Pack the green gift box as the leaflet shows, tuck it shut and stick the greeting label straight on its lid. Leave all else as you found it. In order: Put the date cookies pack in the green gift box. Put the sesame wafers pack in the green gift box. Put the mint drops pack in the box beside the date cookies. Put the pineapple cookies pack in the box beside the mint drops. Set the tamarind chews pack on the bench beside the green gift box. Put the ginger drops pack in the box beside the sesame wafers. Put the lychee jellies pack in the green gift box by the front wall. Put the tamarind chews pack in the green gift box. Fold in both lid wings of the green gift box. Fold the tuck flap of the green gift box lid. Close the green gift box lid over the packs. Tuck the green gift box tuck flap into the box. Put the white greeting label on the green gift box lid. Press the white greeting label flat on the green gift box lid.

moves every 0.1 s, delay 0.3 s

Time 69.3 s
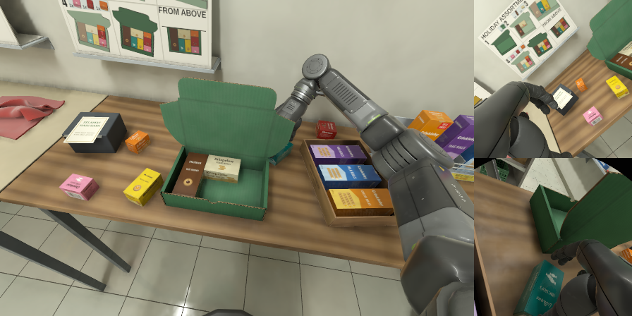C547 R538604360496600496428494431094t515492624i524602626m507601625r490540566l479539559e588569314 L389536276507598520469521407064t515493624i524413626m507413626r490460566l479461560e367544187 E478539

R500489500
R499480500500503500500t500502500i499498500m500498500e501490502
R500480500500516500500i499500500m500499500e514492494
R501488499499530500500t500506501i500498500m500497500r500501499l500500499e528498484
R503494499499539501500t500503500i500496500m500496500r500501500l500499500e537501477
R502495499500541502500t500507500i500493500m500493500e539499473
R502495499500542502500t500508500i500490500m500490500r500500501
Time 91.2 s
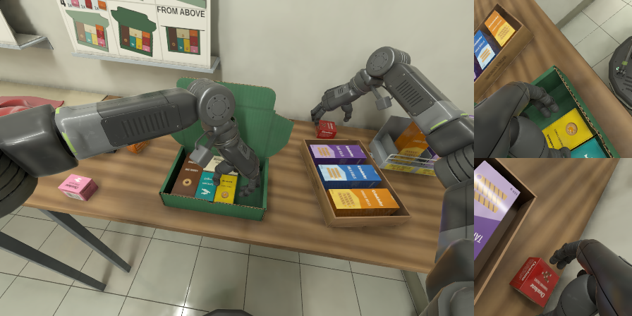C548 R585603388531591526405528516077t515501625i524593625m507593626r490540566l479539559e608563300 L500602318473596503405473514051t515487625i524421625m506420625r490459564l478461559e426546280 E478539

hold
Rt500501500i500498500m499498500
Rt500507500i500492500m499492500
Rt500510500i500488500m500489500
Rt500510500i500489500m500489500
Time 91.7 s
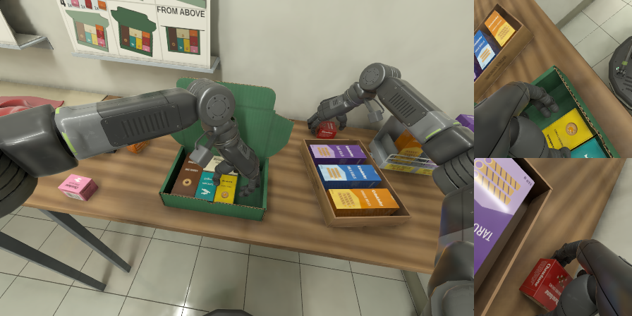C548 R584609388531591526405527516077t515501625i523592625m507593626r490540566l479539559e608564300 L500602318473596503405473514051t515487625i524421625m506420625r490459566l478461559e426546280 E478539

Rt500509500i500495500m500495500
Rt501500500i500499500m500499499
Rt501505500i500497500m500498499r500500498l500500499
Rt501511499i500494499m500494498r500500497l500500497
R499497499t500513499i499493499
R499488499t500514499i499491499m500492499r500500497l501500497
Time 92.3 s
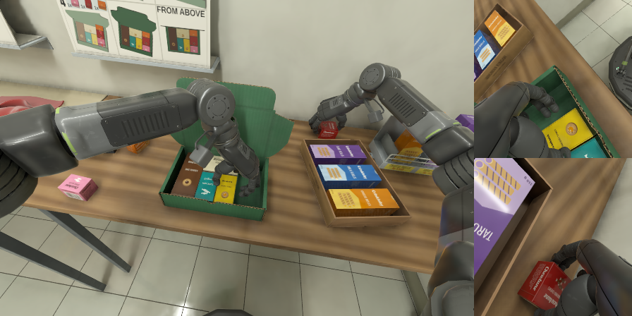C548 R584609388531591526405527516059t515508625i524583626m506582625r490540566l479539559e608564300 L500602318473596503405473514051t515487625i524421625m506420625r490459566l478461559e426546280 E478539

R499478499t500514499i499490500m500492499r500500497
R499466498l501501498
R499461498r500500497l500500498
R499471498
R500486499r500501497l500500498
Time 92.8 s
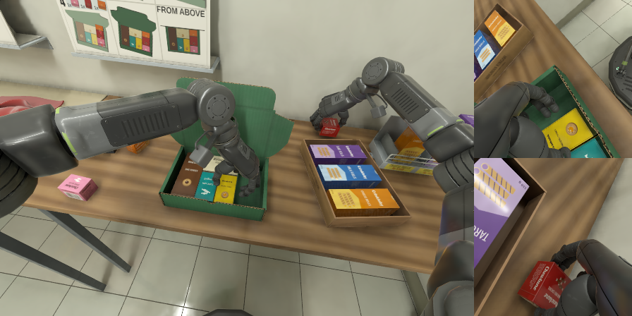C548 R584603388531591526405527516055t515510625i524581626m506581625r490540561l479540555e608562300 L500602318473596503405473514051t515487625i524421625m506420625r490459566l478461559e426546280 E478539

hold
R500498499
Rr499501498l500501499
hold
hold
